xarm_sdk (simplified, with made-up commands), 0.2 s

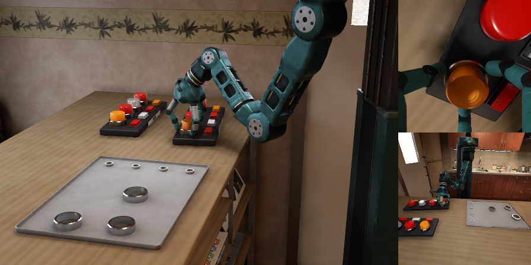R 401 -313 887, 4 -12 -99, -98 18 -6, 58, tips 0 -35 151, 34 20 152, -32 19 151. Base. Camera 390 1317 1405, -1 -95 -31, -100 2 -1
arm.set_servo_cartesian([400.5, -313.1, 886.9, -176.3, -6.0, -100.7])
arm.set_gripper_position(333)
arm.move_thumb(0.0, -34.9, 151.2)
arm.move_index(34.1, 19.7, 152.2)
arm.move_middle(-32.4, 18.7, 150.9)
base.move(0.0, 0.0, 0.0)

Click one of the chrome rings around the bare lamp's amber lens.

arm.set_servo_cartesian([400.5, -313.1, 896.5, -176.2, -6.1, -100.7])
arm.set_gripper_position(442)
arm.move_thumb(0.0, -49.4, 151.8)
arm.move_index(43.7, 25.2, 152.2)
arm.move_middle(-43.9, 25.7, 151.9)
base.move(-0.1, 0.0, 0.0)
